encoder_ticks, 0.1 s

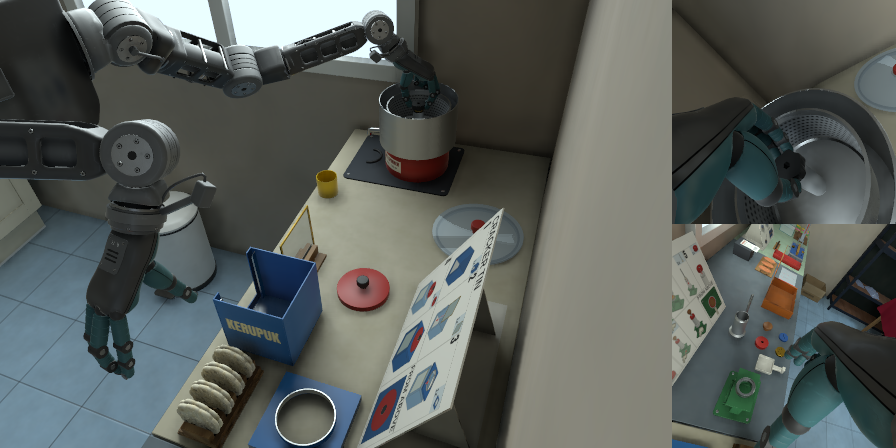R joints 109 -9 -113 52 -88 97 -54, 629 29 395, 5 11 -99, 35 -93 -9, 96, tips 15 -12 123, 21 106 124, 4 106 125, -13 107 122. L joints -21 46 68 68 48 -68 -20, 206 881 201, -1 0 -100, -72 -69 0, 29, tips 16 -26 124, 24 -70 126, 6 -69 125, -10 -42 56. Torso joints 425. Camera 1111 -12 920, -62 41 -67, 60 79 -7
3284,1948,759,2637,1046,3154,1436,96,15,-12,123,21,106,124,4,106,125,-13,107,122,1810,2572,2826,2826,2595,1277,1822,29,16,-26,124,24,-70,126,6,-69,125,-10,-42,56,425

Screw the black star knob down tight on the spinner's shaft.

3284,1947,759,2638,1046,3154,1436,96,15,-12,123,21,106,124,4,106,125,-13,107,122,1825,2648,2829,2669,2771,1218,1490,14,16,-36,122,23,-63,124,6,-65,124,-10,-42,57,425
